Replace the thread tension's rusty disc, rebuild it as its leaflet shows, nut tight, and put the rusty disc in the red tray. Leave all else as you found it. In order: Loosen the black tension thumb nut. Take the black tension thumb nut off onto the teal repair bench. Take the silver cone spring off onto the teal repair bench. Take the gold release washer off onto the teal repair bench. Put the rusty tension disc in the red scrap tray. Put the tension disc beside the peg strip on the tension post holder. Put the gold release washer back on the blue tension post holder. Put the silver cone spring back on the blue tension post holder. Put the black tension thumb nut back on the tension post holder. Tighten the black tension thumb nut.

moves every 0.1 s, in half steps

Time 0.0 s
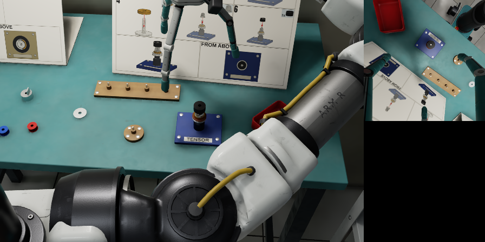C553 R501651404500600500400500495175t500404700i583548700m417548700e573604361

R499498497
B497503500
B491512500
R495496496 B481523500
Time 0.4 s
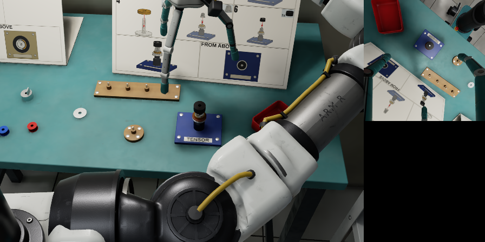C553 R500651402499600499400499496175t500404700i583548700m417548700e572604359

B472535500
B466543500
B462548500
B460548500
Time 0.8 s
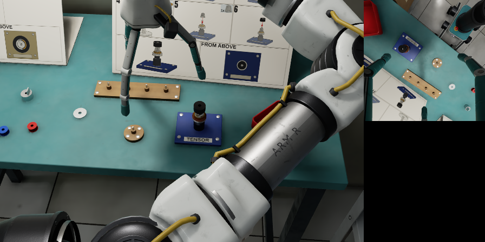C553 R481650387500600500400500495175t500404700i583548700m417548700e555603347

B461546500
B466541500
B473533500
B481522500
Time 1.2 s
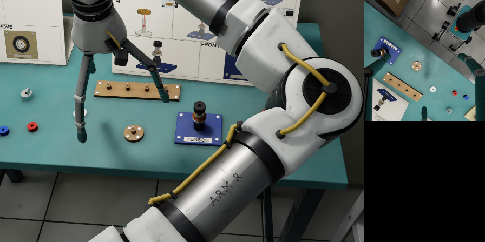C553 R465650373500600500400500495175t500404700i583548700m417548700e539604331

B490511500
hold
hold
hold
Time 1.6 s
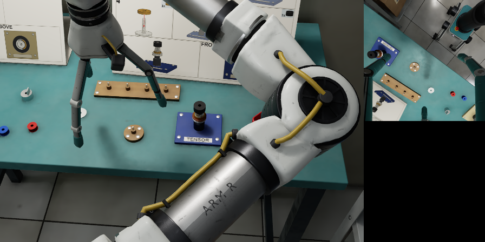C553 R465651372500600500400500496175t500404700i583548700m417548700e538604327

hold
hold
hold
hold
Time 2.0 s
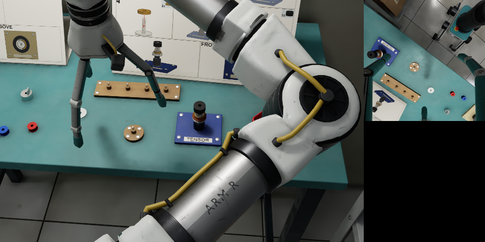C553 R465651372500600500400500495175t500404700i583548700m417548700e537604328

hold
hold
hold
hold
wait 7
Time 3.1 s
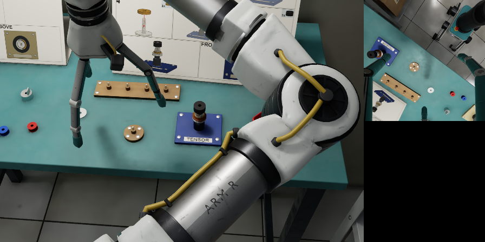C553 R465651372500600500400500495175t500404700i583548700m417548700e537604328

R508500502500506500500t500501500i499499500m501499500
R522502506500512500500t500507500i494497500m506497500
R549508514501524498500t500512500i490494500m510494500
R574512522501536498500t500511500i490495500m510495500
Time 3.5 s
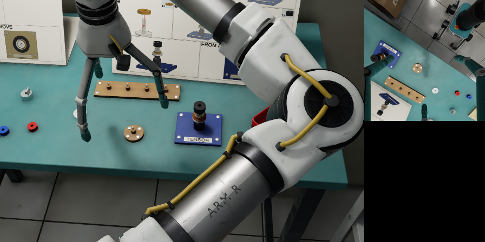C553 R469652373500600500400500504158t500414700i574543700m426543700e538605326

R597520529500546500500t500511500i491495500m509495500
R612524535500550500500t500511500i491495500m509495500
R620530537500552500500t500511500i491494500m509494500
R621530538501552498500t500511500i491494500m509494500
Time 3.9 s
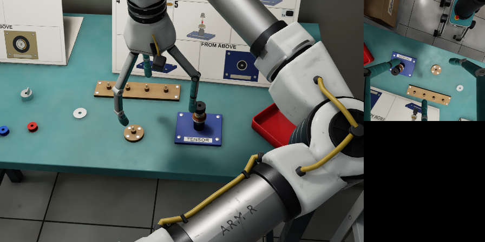C553 R488656379500600499405500531130t500429700i562536700m438536700e545608318

R613526536501552498500t500511500i491494500m509494500
R603520531501548498500t500511500i490495500m510495500
R577514524501538498500t500511500i490495500m510495500
R552508516503526499500t500511500i490495500m510495500
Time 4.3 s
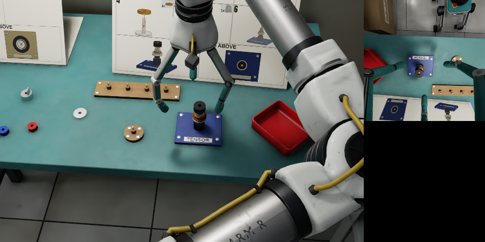C553 R504660385500600499416500555100t500444700i549529700m451529700e549611312

R527502508503514499500t500511500i490494500m510494500
Rt500512499i490494500m510494500
Rt500512488i490494493m510494493
Rt500512477i490494482m510494482
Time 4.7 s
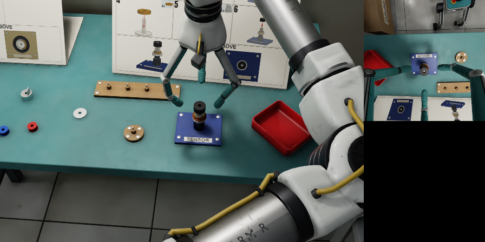C553 R507660386500600500419500558066t500462691i535520695m465520695e549612311

Rt500512472i490494471m510494471
Rt500511482i491495477m509495477
Rt500509492i491495488m509495488
Rt500500498i499500500m501500500
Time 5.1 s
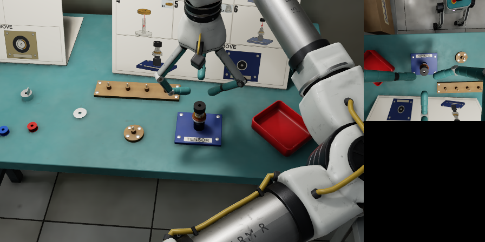C553 R507660386500600500419500558037t500476668i522513668m478513668e549612311

R495494496t500501499i499499499m501499499
Rt500503499i497498498m503498498
Rt500509497i490494494m510494494
Rt500500501i499500500m501500500
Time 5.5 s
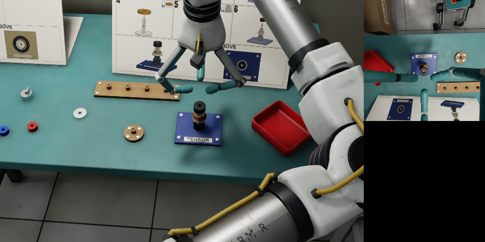C553 R506660385500600500419500558025t500481665i516509665m484509665e549611311

Rt500498502i501501502m499501502
hold
hold
R496510498e502496496
R498522499e502500496
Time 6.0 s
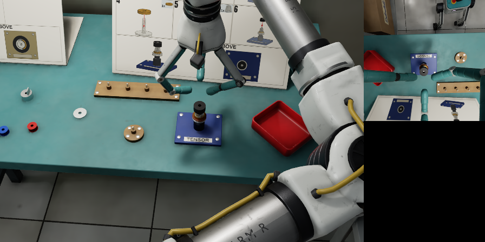C553 R506660385500600500419500558032t500477668i519511668m481511668e549611311

R499536497
R501544498
R500550496
R499550497
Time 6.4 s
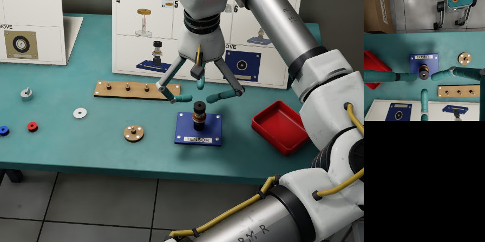C553 R507667386500600500419500558032t500477668i519511668m481511668e550613310

R497548496
R498540499
R498530499
R498518499
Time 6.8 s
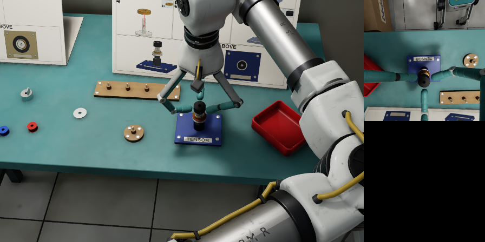C553 R507675385500600500419500558032t500477668i519511668m481511668e551615309

hold
R497502496
hold
Rt500503500i497498500m503498500
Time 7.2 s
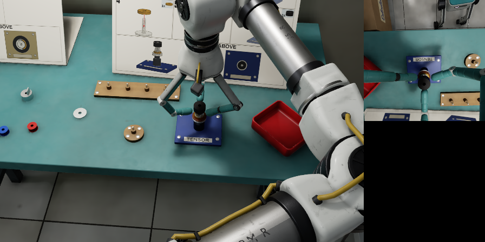C553 R507676385500600500419500558032t500477668i519511668m481511668e551615309

Rt500505500i496497500m504497500
Rt500505500i496497500m505497500
Rt500505500i495497500m505497500
Rt500500499i495497500m500500499
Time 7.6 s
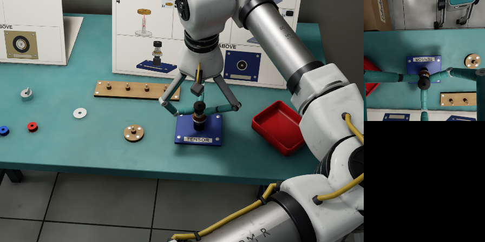C553 R507676385500600500419500558022t500482668i514508669m485509668e551615309

Rt500503497i496498497m504498497
Rt500509494i491495493m510494493
Rt500511494i489494492m513493493
Rt500510495i490494494m511493494
Rt500509496
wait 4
R498494499
hold
hold
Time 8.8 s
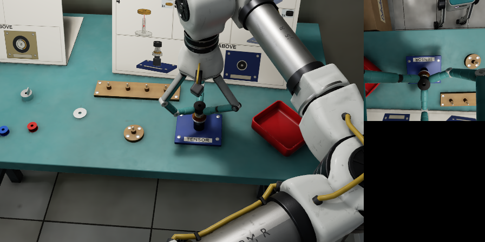C553 R507676385500600500419500558020t500483666i513508667m486509667e551615309

R498494499500452500500i489493493m512492493
R498494499500406500500t500511494i487492492m513491492
R499494497498368499500t500512493i486491491m515491491
R499494497500356500500t500511495i488490492m514494493
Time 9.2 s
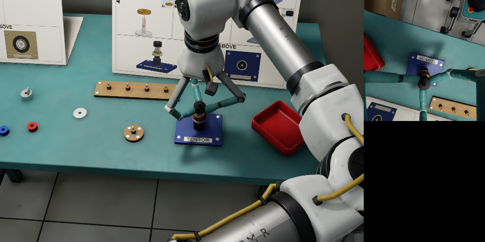C553 R507676385500600500403500522019t500484666i512510667m485505667e551616309

R498494499500354500500t500512494i488487491m517495492e500494500
R498494499500352500500i487487490m518495491
R498494499501352498500
R498494499501352498500
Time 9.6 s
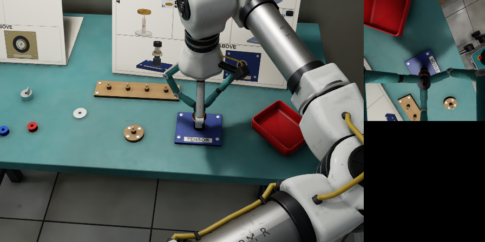C553 R507676385500600500418500443019t500484666i514509667m486507667e551615309

R499494497501352498500
R499494497500352500500
R498494499500352500500
R498494499500354500500e500498500
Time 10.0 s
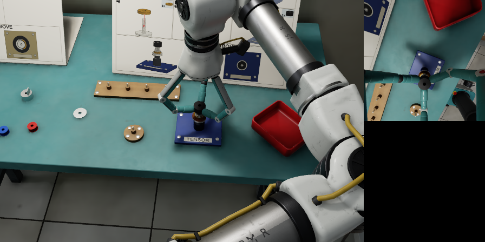C553 R507676385500600500488500401019t500484666i513509667m486507667e551616309

R498494499500354500500i486487489
R498494499500354500500
R498494499500352500500
R498494499500352500500
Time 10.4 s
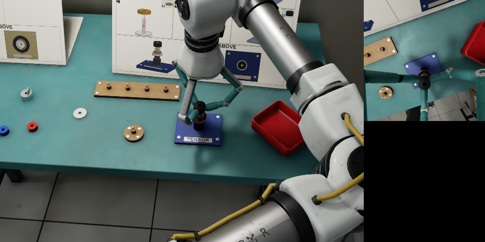C553 R507676385500600500565500424019t500484666i513509667m486507667e551616309

R498494499500352500500
R498494499500352500500e501498498
R498494499500352500500i486487489m517494490
R498494499500352500500
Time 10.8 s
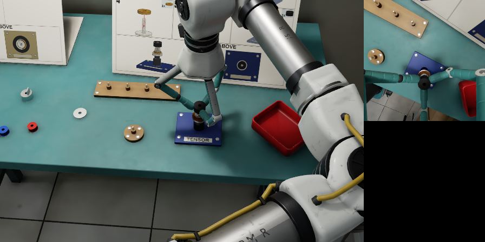C553 R507676385501600500600499498019t500484666i514509667m486507667e551616309

R496494498500352500500
R496494498499354502500
R496494498499354502500e500498500
R496494498500352500500
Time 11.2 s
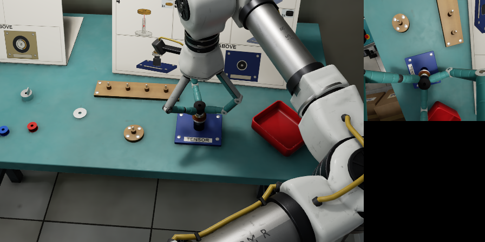C553 R507676385500600500568500573019t500484666i514509667m486507667e551616309

R496494498500352500500
R496494498500360500500t500509496i489490492m513496493
R496494498498402499500t500503499i496496498m505499498
R496494498498456499500t500499500i500500501m499500500
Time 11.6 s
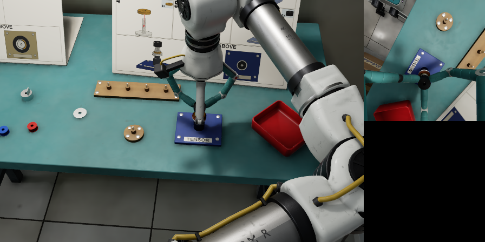C553 R507676386500600500498500600020t500484667i514508667m486508667e551616309

R496494498500530500500i501501500m499500500
R497496496500590500500t500499499i501501499m498501499
R497496496500628500500t500498499i502501499e502498496
R497498496500642500500t500498500i502501500m498501500
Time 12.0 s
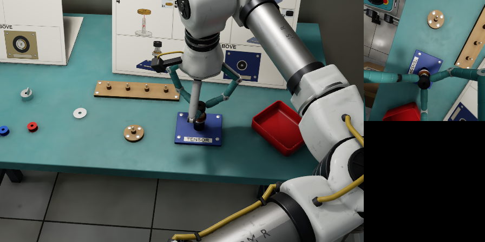C553 R507676385500600500530500595024t500481666i516510667m484509667e551616309

R498498499500644500500t500498500
R498498499500646500500t500500499
R499498497500646500500t500501500i501501500m499501500e501498498
R497496496500646500500t500500501
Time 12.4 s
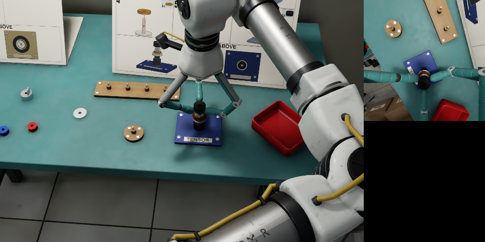C553 R507676386500600500590500543027t500480666i517511668m482510667e551616309

R497496496500646500500t500499501i501500500
R499496497500646500500
R499498497500646500500
R498498499501646498500e501498498
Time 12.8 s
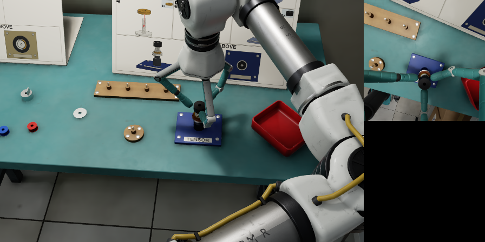C553 R507676385500600500593500462029t500479667i518511668m482510667e551616309

R496498498501646498500
R496496498500646500500
R497498496500646500500
R499498497500646500500
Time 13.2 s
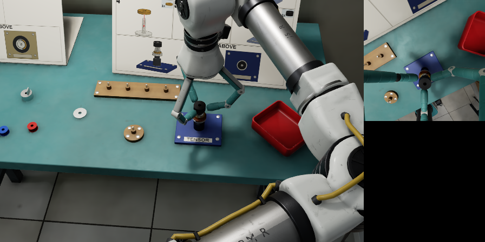C553 R507676386500600500534500406029t500479667i518511668m482510667e551616309

R499498497500646500500e501498498
R498496499500646500500
R498496499500646500500
R499496497500646500500
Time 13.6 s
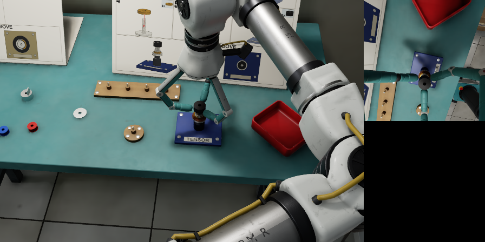C553 R507676385500600500454500411029t500479667i518511668m482510667e551615309

R497496496500646500500
R497496496500646500500e501498498
R497498496500646500500
R498498499500646500500
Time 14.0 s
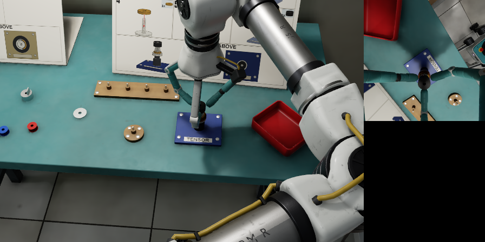C553 R507676385500600500403500474029t500479667i518511668m482510667e551615309

R498498499500646500500
R498496499500638500500t500502500i497499500m502499500
R496496498500602500500t500504500i496497500m504498500
R497496496500560500500t500504500i496497500m504498500
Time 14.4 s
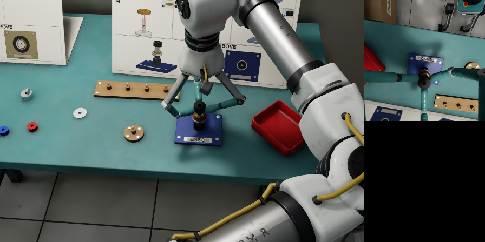C553 R507676386500600500413500549024t500481667i516509668m484509667e551616309

Rt500504500i496497500m504498500
Rt500501500i499500499m501500500
Rt500505497i493497496m506496496
Rt500510493i487493492m512493492
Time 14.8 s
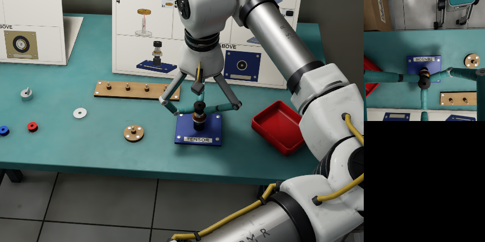C553 R507676385500600500419500558021t500483667i515508668m486508667e551616309

Rt500513492i484490490m516491490
hold
R498496499501476498500t500510494i486491492m514492492
R498496499501430498500t500510495i487492493m513493493e501496498
